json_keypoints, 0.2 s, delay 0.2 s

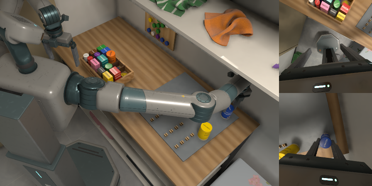R 419 -854 83, 0 -1 -100, 47 -88 0, 48. L 284 10 339, 0 0 -100, 0 -100 0, 128. Base. Camera -443 -583 1177, 60 17 -79, 28 -96 0
{"right": {"points": [419.1, -852.9, 202.8, 402.9, -823.4, 82.6, 435.2, -883.7, 82.9]}, "left": {"points": [284.2, 10.2, 458.9, 283.9, -63.6, 338.7, 283.9, 84.4, 339.0]}, "base": [0.0, 0.0, 0.000]}

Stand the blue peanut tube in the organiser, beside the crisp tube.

{"right": {"points": [425.7, -826.1, 229.2, 410.2, -797.8, 109.1, 441.1, -855.5, 109.4]}, "left": {"points": [284.1, 10.2, 458.9, 283.9, -63.5, 338.7, 283.9, 84.5, 339.1]}, "base": [0.1, 0.0, 0.000]}
